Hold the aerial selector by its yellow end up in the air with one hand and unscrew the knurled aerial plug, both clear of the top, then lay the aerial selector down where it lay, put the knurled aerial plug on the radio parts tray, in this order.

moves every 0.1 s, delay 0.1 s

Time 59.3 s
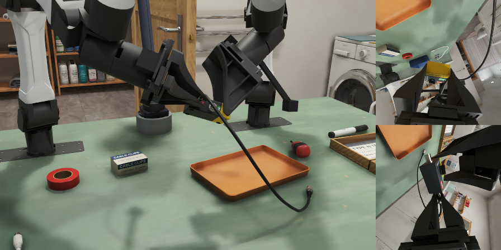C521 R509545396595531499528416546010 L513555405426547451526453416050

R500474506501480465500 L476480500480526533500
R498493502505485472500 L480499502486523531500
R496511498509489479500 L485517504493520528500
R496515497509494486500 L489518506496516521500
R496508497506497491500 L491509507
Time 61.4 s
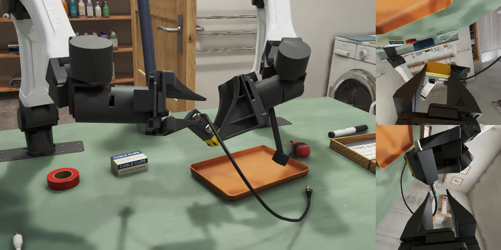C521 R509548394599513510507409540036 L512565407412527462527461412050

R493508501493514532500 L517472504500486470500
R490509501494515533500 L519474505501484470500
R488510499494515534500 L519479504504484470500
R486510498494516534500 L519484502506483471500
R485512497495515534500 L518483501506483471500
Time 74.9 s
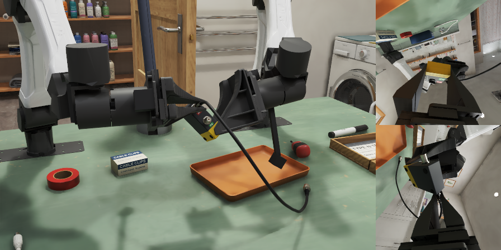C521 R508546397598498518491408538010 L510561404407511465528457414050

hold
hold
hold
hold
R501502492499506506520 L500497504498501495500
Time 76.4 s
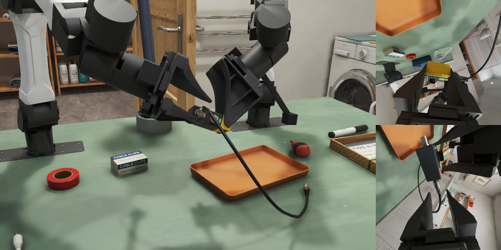C521 R509549393589546493544421541036 L516560409433557452526458413050

R484514498495515534496 L517479501505482471500
R485512499497516532500 L514475500504482471500
R487508501497516529496 L509475499504483472500
R492496505497512519500 L502477496502487480500
R495488508496508510500 L495479492499492488500
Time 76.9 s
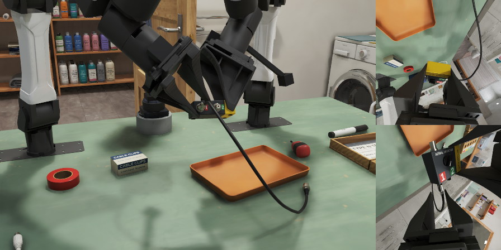C521 R507548394571567478570439538028 L516553410460576448525455415050

R497490509498503504500 L493482491497496496500
R498492508499501501500 L491485490496499500500
R499491506
R499491505
L493486491
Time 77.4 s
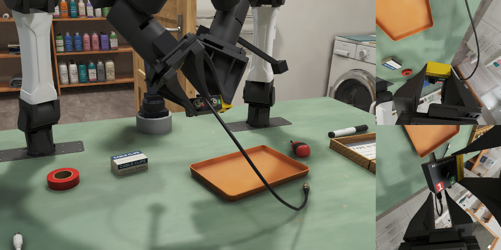C521 R507548396567570476573443538028 L515551409464578448525454415050

R499491505499501499472 L493486491495500502500
hold
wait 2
R499490504499500497500 L493485491494501503500
R503485504498496492500 L488479489491505507500
R508479504497492485500 L483474487487509513500
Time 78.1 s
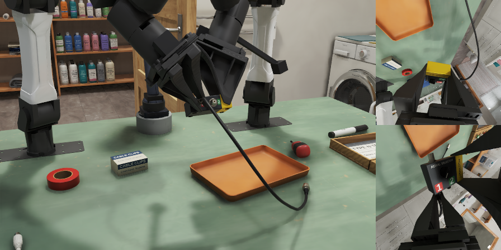C521 R507548396568570477573442538010 L515551409464578448525454415050

R510473505498488477500 L480470486484514519500
R513469507499484471500 L476467485480519524500
R515465508499482466500 L474465486478522529500
R515464508498480464500 L473464487476524531500
R513468507499480463500 L472469487477524534500
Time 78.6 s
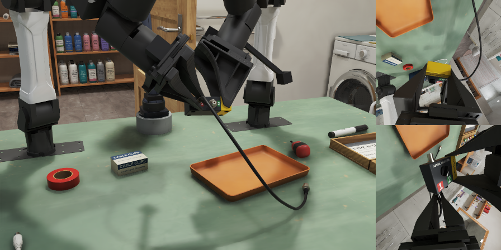C521 R508547396582556486556429542010 L515552408448568448525454415050

R511472506501480462500 L472475488479525535500
R508473505501480462500 L472477490479526536500
R506471505502480462500 L473476493479527535500
R503470506501479463500 L475475496478527535500
R500474505501480465500 L477480499480526533500
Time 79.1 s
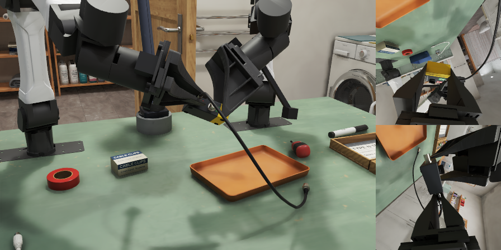C521 R509543396597523503519414547010 L513554405421540453526453416050

R497494502505485472500 L481501500486523532500
R495512497509490479500 L487520502493519528500
R495516496509494486500 L491521504497515521500
L493510505497511514500
L494494505
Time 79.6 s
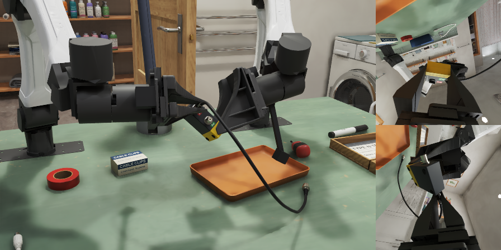C521 R509549397598502517495407537010 L511564404408515464528459413050

hold
R496490495
L498493504495505503500
hold
R497499494500502499500
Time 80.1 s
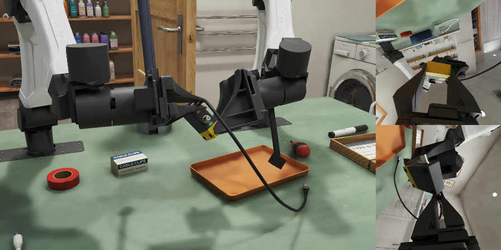C521 R509546397598497519490408539010 L510561404407510465527457414050

hold
hold
R499502489499506507520 L502498504498500495500
R500504486497510514526 L505499505500496487500
R500508487496513522500 L510500508503493480500
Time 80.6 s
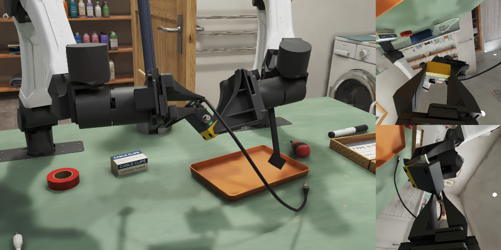C521 R508548396598500518494408538036 L510563405407513466526458413050

R499504490494513526500 L514492509504490475500
R497502495492513528500 L515480506501488472500
R494505498493514530500 L516474504500487471500
R492509502494514532500 L517473504501485470500
R489510502494515533500 L519475504502484470500
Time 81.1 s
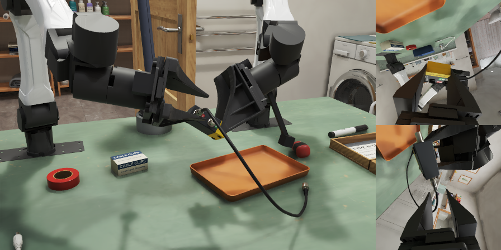C521 R509548394596527503523412542036 L514561408419540457526458413050

R487509499494515534500 L519480503504483471500
R486509497494515534500 L519483502505483471500
R485511497494515534500 L518483502506483471500
R485514498495515534496 L517479501505483471500
R486514500497516532500 L514475499504482471500
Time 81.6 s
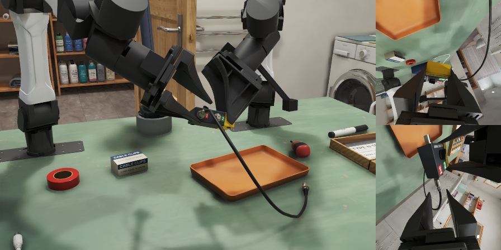C521 R508549393582556487556428541032 L517558410444566450526457414050

R488510502498516529496 L510475497504483472500
R492497505497512519500 L501478495502487479500
R495488508496508510500 L494478492499492488500
R497489510498504504500 L492481491497496496500
R498491509499501501500 L491484490496499500500
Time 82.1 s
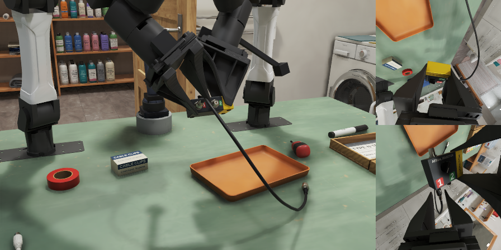C521 R507548395568570476573442537028 L516551409464577448525454415050

R499490507
L493487490495500502500
hold
R498490505499501499472
hold
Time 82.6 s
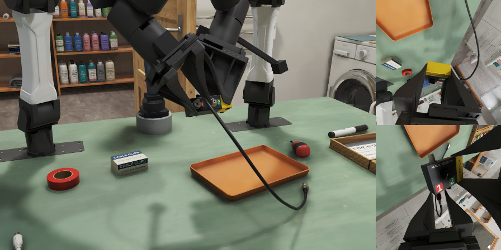C521 R507548396567570477573443538026 L515551409464578448525454415050

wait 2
R499489505499500497500 L493485490494501503500
R503484504498496492500 L489480489491504507500
R507478504497492485500 L484474487487509513500
R510472505498488477500 L480470486484514519500
R513467507499485471500 L476467485480519524500
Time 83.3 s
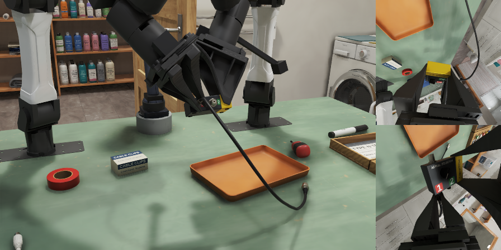C521 R507548396570568478570440538010 L515551409461576448525455414050

R515464508499482466500 L475465486478522528500
R515463508498480464500 L474465487477523531500
R513467507499480462500 L472470487478524533500
R511472505501479462500 L471475488479525535500
R508473505502480462500 L471477490479526536500
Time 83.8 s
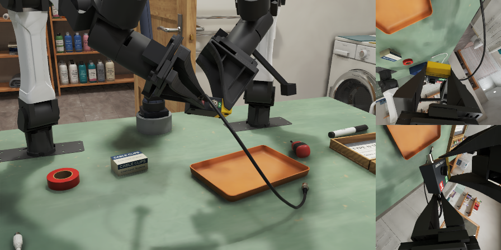C521 R508546396589545492543422545010 L515554407437559449526454415050

R506470505501480462500 L472477493479526536500
R503469506501479463500 L474477497479526535500
R500472506501480464500 L476479500480526533500
R495477508501481465500 L478483503480527532500
R491486509501482469500 L481489504482526530500
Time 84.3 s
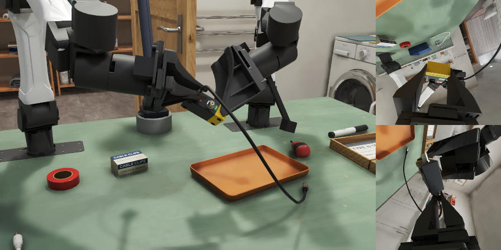C521 R509541396599509510503411546010 L511555405413526458526452416050

R492504505504488481500 L490504504490518523500
R494516499506495493500 L500513502497509514500
R495509498503499499500 L503499500496503506500
R496497499499502500500 L504480497491500502500
R497494499498502500500 L503473496489500500500
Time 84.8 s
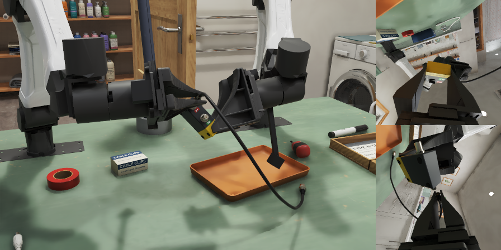C521 R508543396598495517488410541010 L509561405406510467526456414050

hold
hold
hold
hold
R492497495500499500500 L500489505497500495500
R487500490503497502500 L498500513504501490500
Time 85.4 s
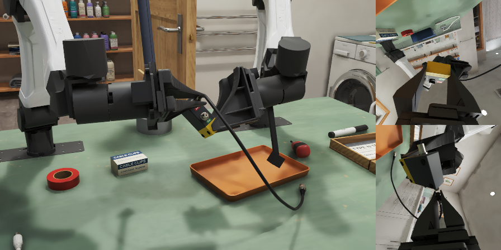C521 R508543396598496517489409541010 L509560405406510467526455414050

R482498486501498504500 L496510515510502485500
R479497484500500507500 L494516512514502482500
R481498484499503510500 L493514507514503480500
R481498486499506512500 L494511504514504479500
R480497488499507512500 L496508500513504479500
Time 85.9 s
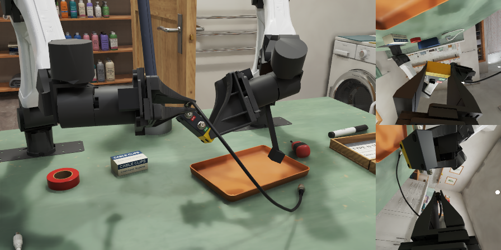C521 R503546390599502515496407538010 L507565409409528471518465408050

R480496488498508512500 L497508496513504479500
R480498488498508512500 L497510496513504478500
R481500490499508513500 L497511497513504478500
R481500491499507513500 L496511497513504479500
R481499492498507513500 L496511497513503479500
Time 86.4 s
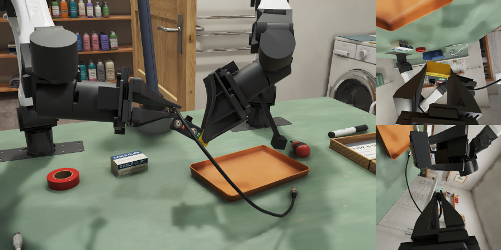C521 R497548387598515508512407535010 L505566405417551479508474404050

R481497491498507512500 L496513498513503479500
R480497491497507512500 L496516498512503479500
R480496491497507512500 L496519499512503479500
R481496491497507513500 L496523499513503479500
R480495491497507513500 L496526499513503479500
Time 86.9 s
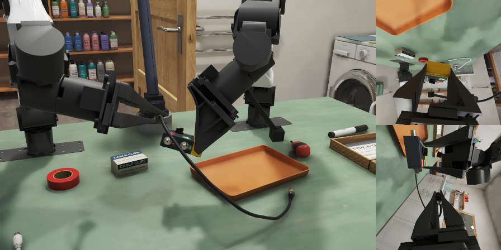C521 R492550385596529503526409532010 L503570403429570489501486401050

R480496490498507513500 L496529499514502479500
R479500490499507514500 L494533496513501480500
R479504489500507514500 L491538491511501482500
R482506488500506513500 L484543481505501489500
R484508487501506511500 L480546475499501496500
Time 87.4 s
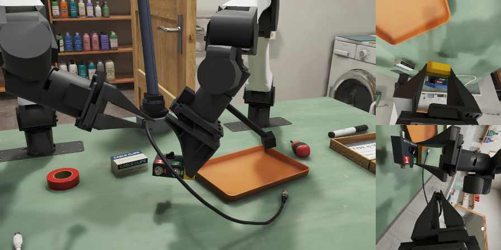C521 R486552382591542498541413528010 L499581399445584501497499400050

R488506487500505509500 L484541480499501499500
R491505487 L488532486499500501500
R494503489 L491521488498500501500
R495502490499502503500 L492513491498500501500
R496502490 L492514491
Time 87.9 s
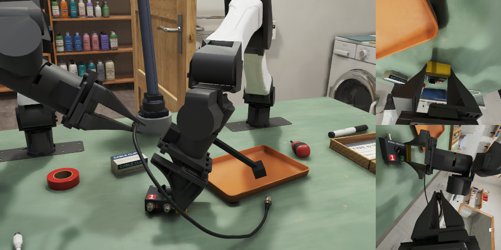C521 R483553380588548494548416526010 L497593397448585505496503400050

L493516492
L493516492499500501500
hold
hold
L493516492499500501520
hold
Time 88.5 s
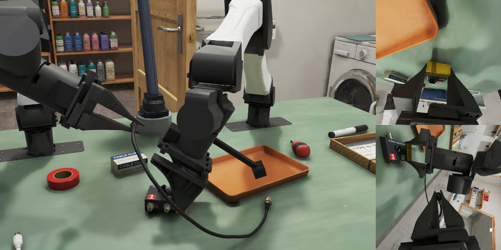C521 R483553380587548494548416525010 L497593397448585505496503400054

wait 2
L495508495
L504491499499502501500
L516472504500504502500
L529466510
L540462517501504502500
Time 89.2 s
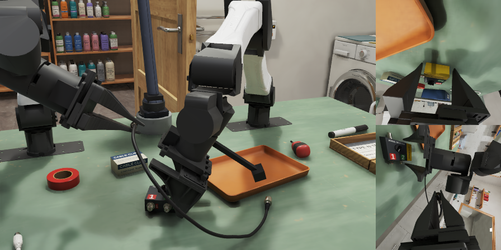C521 R483553380587548494548416525010 L499594397449586507494504400070

L545455522500502502500
L544451529500501502500
L537452537
L530454541502502502500
L529455542503503502500
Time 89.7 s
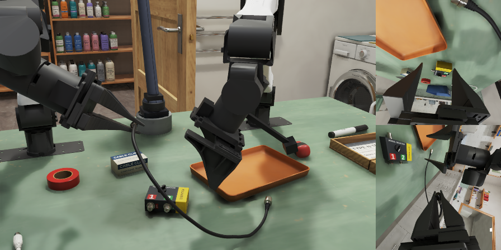C521 R483553380587548494548416525010 L514580404449586506495504400070

R497502491 L530454540
R498501489498503502500 L533453534501501500500
R499501487498505503500 L535455528498499499500
R507504492498511508500 L540464518494494495500
R516506499499515513500 L546476509491489491500
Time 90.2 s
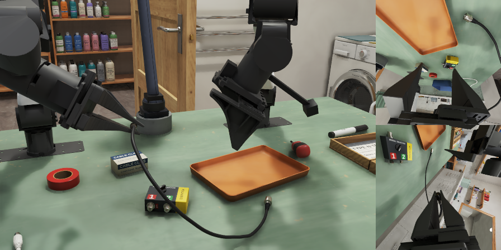C521 R483553379586550493550417525010 L525565412449586503496502400070

R526506509500517518500 L553486506491486487500
R533504518500517521500 L558492504491484485500
R534509520500517522500 L559493502490484484500
R532516516501517523500 L559491503490484485500
R529516512501517523500 L558489504489485485500
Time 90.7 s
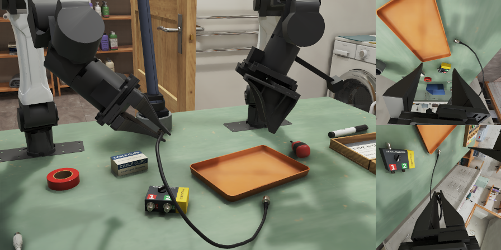C521 R495559387572568485569430517010 L542562415461591490511494401070

R528514511500517522500 L558488505489485486500
R529516513500516522500 L558489506489486486500
R527519518501515523500 L558489506489486486500
R525519521502515524500 L557490505490488485500
R525516521502514524500 L557490503490489485500
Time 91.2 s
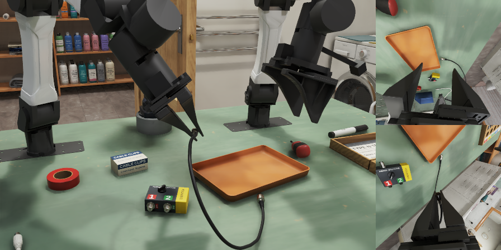C521 R508562395554581477584446510010 L561560418476594477526483405070

R524514523502514524500 L557490504490489485500
R522514525503513523500 L554490505490488487500
R517517529507513521500 L540492507493491491500
R511521533512513519500 L523494506495495495500
R504525534515513519500 L510495504497498497500
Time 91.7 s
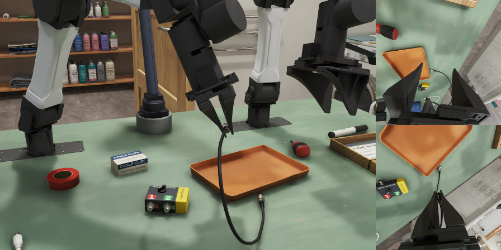C521 R521564404536590475593463500010 L576558421489594468536474410070

R501528534516514519500
R504528537517514518500
R510530541517514515500
R521535539512513509500
R532541536506510503500
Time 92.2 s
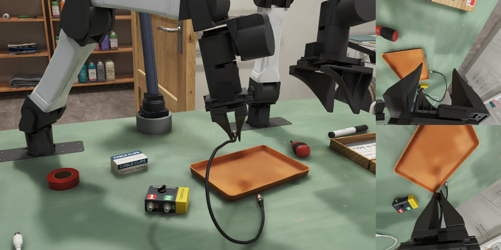C521 R525572415519597487597479484010 L576558421490594468536474410070

R536544535502507499500
R537546533499503496500
R530548527498501496500
R517552520498499499500
R507550511499499502500
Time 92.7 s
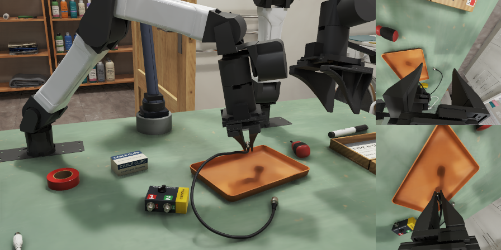C521 R534584429520597489596479483010 L576558421490594468536474410070

R499545504499500504500
R496536501500501504500
R495528501
R495523501500501503500
R496521501499501503500
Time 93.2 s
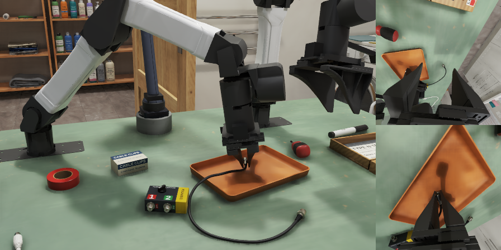C521 R532593430516598490597482483010 L576558421490594468536474410070

R497517500
hold
hold
hold
hold
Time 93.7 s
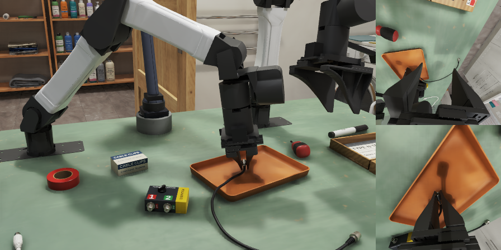C521 R532594430516598490597482483010 L576558421490594468536474410070

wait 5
R499516501
R499517502499501502500
hold
R498518502499501502510
R498518502499501502508
hold
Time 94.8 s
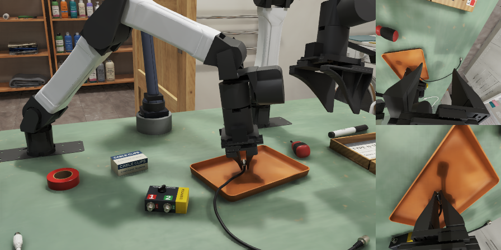C521 R533593430518598490597481483020 L576558421490594468536474410070

hold
R493515503
R489495504
R483473505500500505508
R476456504501498506500
R468442502502496507509
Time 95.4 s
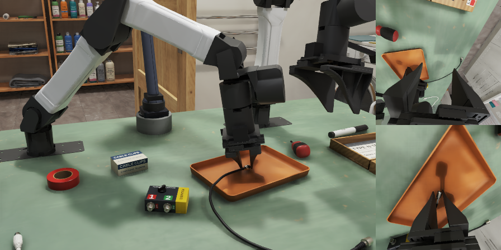C521 R532593430517598490597482483026 L576558421490594468536474410070

R468432494501495502500
R465430485501494496500
R455435475
R446444467501495496500
R437457467501496500500
